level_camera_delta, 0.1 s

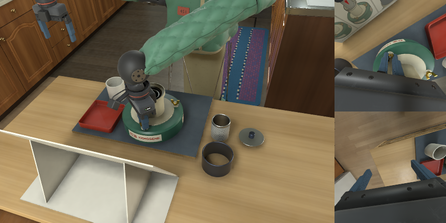R -438 439 917, 0 100 0, 94 0 -34, 110. L -109 577 567, -1 100 0, -48 0 88, 12. Camera 663, -4 68 73, 100 6 0

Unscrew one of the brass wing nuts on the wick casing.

R500500500 L500500500500445500488
